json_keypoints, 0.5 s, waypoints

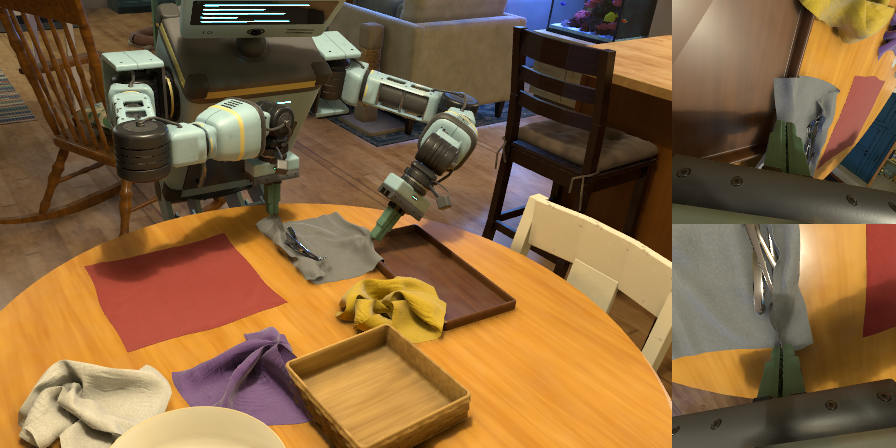R 326 -31 49, 1 0 -100, 2 -100 0, 2. L 535 115 51, 0 -65 -76, 0 -76 65, 0. Base. Camera 1532 -611 717, -75 47 -47, 51 86 5
{"right": {"points": [324.8, -30.6, 169.1, 325.5, -19.6, 49.1, 326.0, -41.4, 49.1]}, "left": {"points": [535.1, 192.5, 142.9, 535.3, 107.0, 58.1, 535.4, 122.6, 44.9]}, "base": [0.0, 0.0, 0.000]}

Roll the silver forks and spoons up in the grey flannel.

{"right": {"points": [325.1, -16.9, 163.0, 326.1, -4.2, 43.1, 326.1, -28.0, 43.0]}, "left": {"points": [535.1, 192.5, 142.9, 535.3, 107.1, 58.0, 535.4, 122.4, 45.0]}, "base": [0.0, 0.2, 0.000]}
